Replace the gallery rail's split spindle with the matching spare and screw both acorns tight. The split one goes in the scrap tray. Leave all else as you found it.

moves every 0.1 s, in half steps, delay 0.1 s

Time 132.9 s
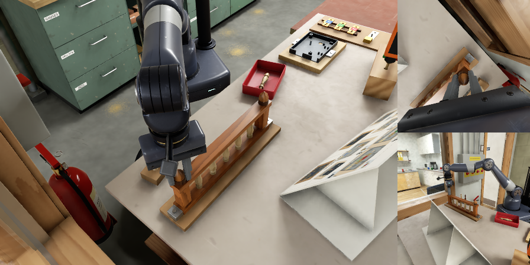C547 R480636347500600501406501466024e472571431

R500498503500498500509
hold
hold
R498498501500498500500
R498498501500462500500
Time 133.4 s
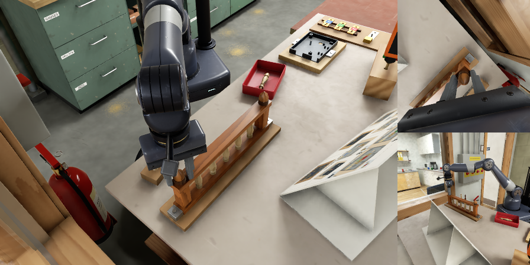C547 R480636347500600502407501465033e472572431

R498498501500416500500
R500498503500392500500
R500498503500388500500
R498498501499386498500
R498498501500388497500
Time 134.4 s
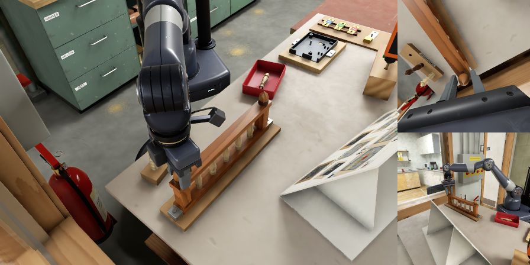C547 R480636347500600501565501424033e472571431

R500498503502388499500
R500498503502388499500
R498500501500388500500
R498498501499388498500
R500496503502388499500
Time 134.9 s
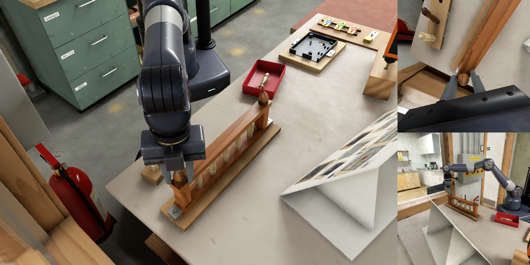C547 R480636347500600501595500531033e472571431

R498498504500388500500
R500500503500386500500
R498498501500388500500
R498498501502386499500
R498498501502386499500
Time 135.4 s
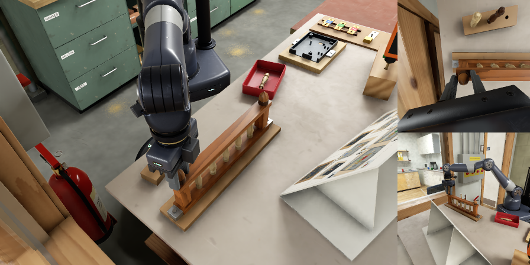C547 R480636347500600502519498598033e472572431

R500498503499392498467
R500498503499426498500
R500498503500470500500
R498498501
R498498501500504500500
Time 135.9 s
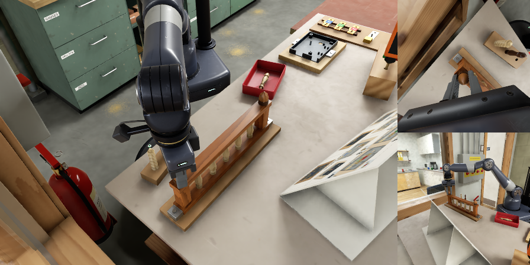C547 R480636347500600501465499594024e472571431

R498498501500540500500
R498498501500584500500
R498498501500606500500
R498498501501612502500
R500498503500612503500
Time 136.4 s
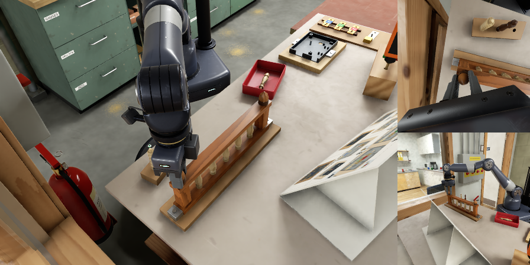C547 R480636347500600501537499593024e472572431

R498498504498614501500
R498498504498612501500
R498498504500612500500
R498498504500612500500
R500498503501612502500
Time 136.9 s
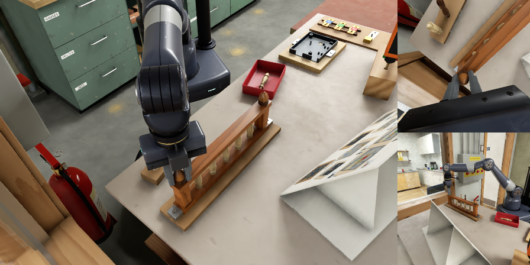C547 R480636347500600501597499522024e472571431

R500498503501614502500
R500498503498612501500
R500498503500614503500
R500498503501614502500
R500498503500612500500
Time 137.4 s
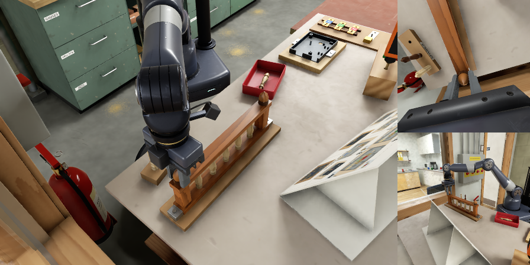C547 R480636347500600501557501418024e472571431

R500498503500612500500
R500498503500614500500
R500498503501612502500
R501498502501612502500
R501498502500612500500
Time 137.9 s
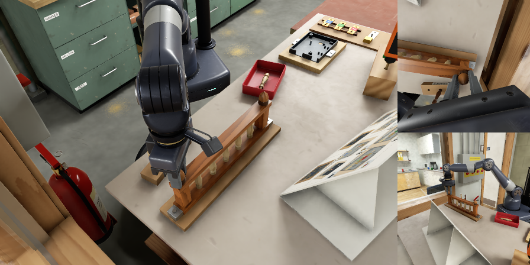C547 R480636347500600501466501406024e472571431

R501498502498612501500
R501498502498610501500
R501498502498574501500
R501498502498530501500
hold
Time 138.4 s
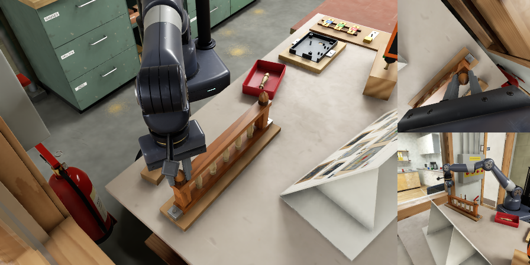C547 R480636347500600502406501466024e472571431

hold
R500498500498498501510
R500498500498498501509
hold
hold
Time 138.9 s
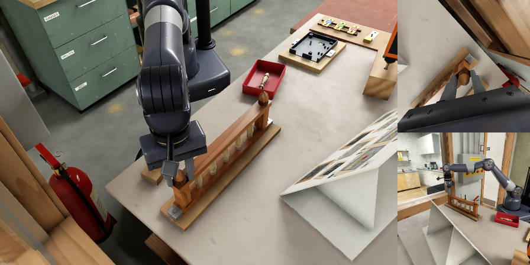C547 R480636347500600501406500466033e472572431

R498498504500496500500
R498498504500462500500
R498498501500416500500
R498498501502394499500
R500498503502390499500
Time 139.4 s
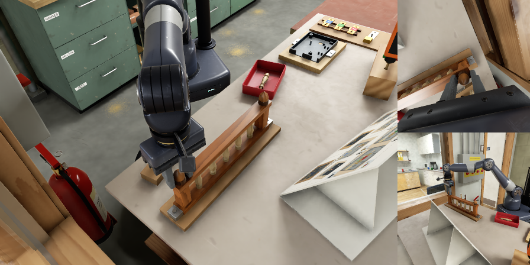C547 R480636347500600502436501423033e472572431

R500498503500386500500
R500498503499386498500
R498498501502386499500
R498498501500388500500
R500500503500388500500
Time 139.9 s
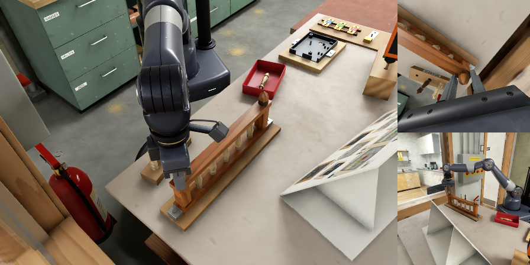C547 R480636347500600501537501407033e472572431

R500498503502388499500
R498498501502388499500
R498498501499388498500
R500498503499388498500
R500498503500386500500
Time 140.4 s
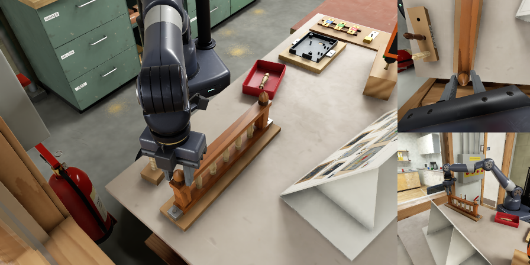C547 R480636347500600501599500488033e472571431

R498500501500388500500
R498498501500388500500
R498498504500388500500
R500498503502388499500
R500498503502388499500
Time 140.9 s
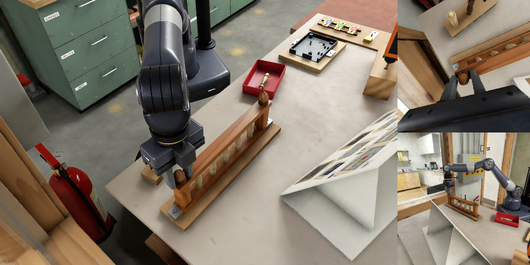C547 R480636347500600501558499581033e472571431

R498500501500388500500
R498498501500388500500
R500498503500390500467
R500498503500426500500
R500496503499470498500
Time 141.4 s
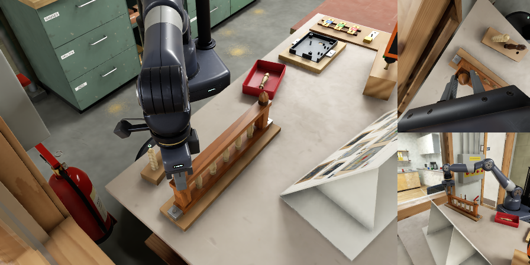C547 R480636347500600502471498596027e472572431

hold
R498498501500504500500
R498498501500538500500
R498498501498580501500
R498498501498600501500
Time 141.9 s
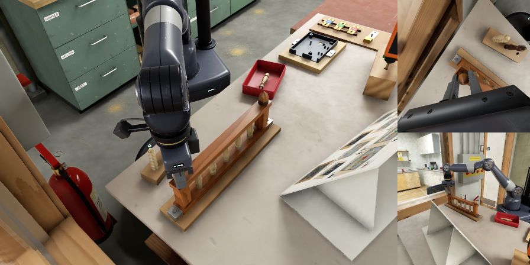C547 R480636347500600501495499600024e472572431

R498498501498604501500
R500498503498606501500
R500498503498606501500
R500498503498606501500
R498498504500606500500
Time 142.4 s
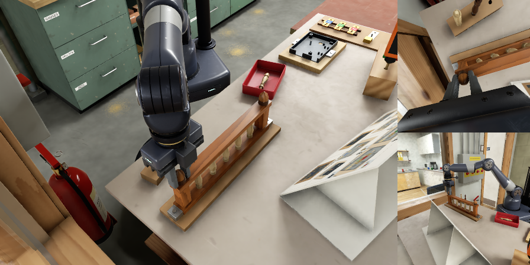C547 R480636347500600501582499558024e472571431

R498498504501606502500
R500498503501606502500
R500498503500606503500
R500498503500604503500
R500498503500606500500
